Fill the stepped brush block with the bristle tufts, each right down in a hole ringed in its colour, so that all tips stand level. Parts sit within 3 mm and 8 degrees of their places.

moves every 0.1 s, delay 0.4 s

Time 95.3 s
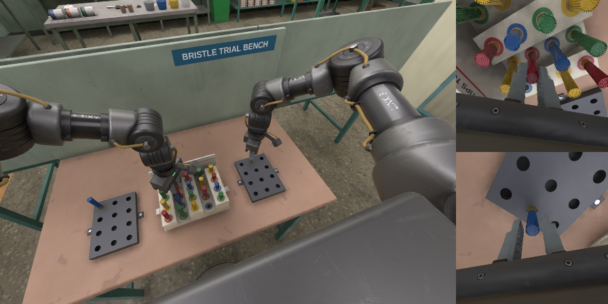C552 R523657368500600500462499408027e570551351 L449648325500600500465500406016e401547304

R500500500
hold
hold
hold
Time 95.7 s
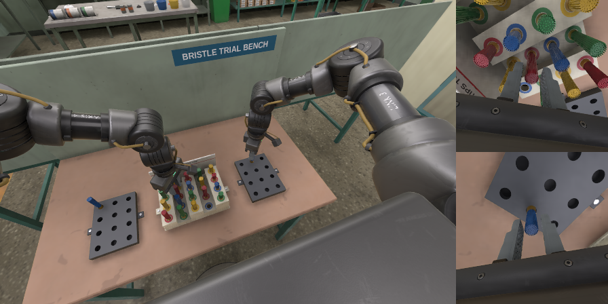C552 R523657368500600500462499408027e570551351 L449648325500600500465500406027e401547304

hold
R500498500 L500499500
R500491500 L500495500
R499480500 L499489500
R496464498 L498480500
R492453496 L496474499
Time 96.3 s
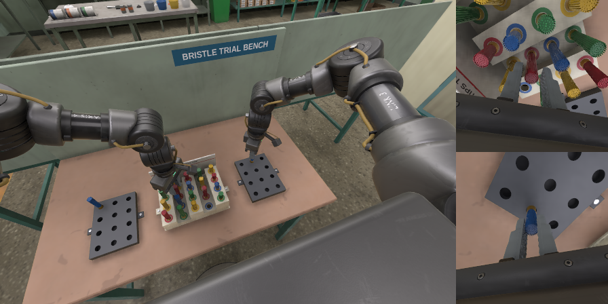C552 R523657368500600500462499408016e570551351 L449648325500600500465500406027e401547304

R483448492 L488472498e489476493
R474449488e485466498 L479476497e482478490
R464455485e474469499 L468486496e474485486
R457462482e467475499 L461494495
